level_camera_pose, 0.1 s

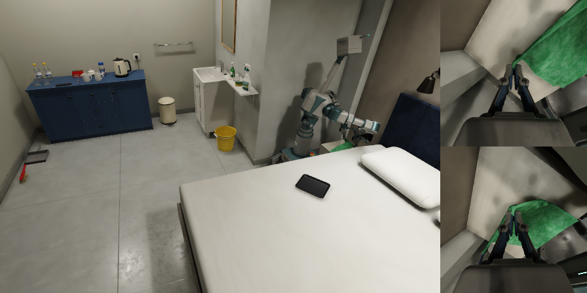R 1427 1490 2176, 25 96 14, -63 27 -73, 2. L 1380 1490 2358, 29 96 2, -51 17 -84, 2. Base. Camera 1956, 0 57 82, 100 0 0
R857872794525596514437527427002 L845873840529596502449517416002 B500500500

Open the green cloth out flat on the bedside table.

R865879796531594515438532428000 L852879843535593505451523416000
